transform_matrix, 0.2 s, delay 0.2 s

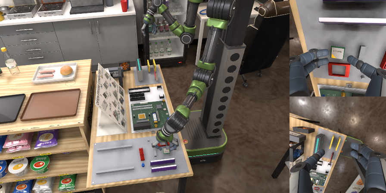R 392 -315 295, 0 0 -100, -91 -41 0, 65, tips 0 -42 145, 12 40 146, -12 40 146. L 420 595 27, -9 1 -100, 99 -6 -9, 41, tips 0 30 129, 12 -28 131, -12 -27 130. Base. Camera 577 1327 1068, -6 -75 -65, -99 11 -4
right matrix: 0.408 -0.913 0.000 0.392 -0.913 -0.408 -0.001 -0.315 0.001 0.000 -1.000 0.295; gripper: 0.065; thumb: 0.000 -0.042 0.145; index: 0.012 0.040 0.146; middle: -0.012 0.040 0.146
left matrix: 0.057 0.994 -0.088 0.420 0.998 -0.057 0.008 0.595 0.003 -0.089 -0.996 0.027; gripper: 0.041; thumb: 0.000 0.030 0.129; index: 0.012 -0.028 0.131; middle: -0.012 -0.027 0.130
base: 0.000 0.000 0.000

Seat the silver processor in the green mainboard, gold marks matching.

right matrix: 0.408 -0.913 0.000 0.392 -0.913 -0.408 0.000 -0.315 0.000 0.000 -1.000 0.295; index: 0.012 0.041 0.147; middle: -0.012 0.041 0.147
left matrix: 0.058 0.998 -0.003 0.421 0.998 -0.058 0.001 0.594 0.001 -0.003 -1.000 0.031; index: 0.012 -0.029 0.131; middle: -0.012 -0.028 0.130
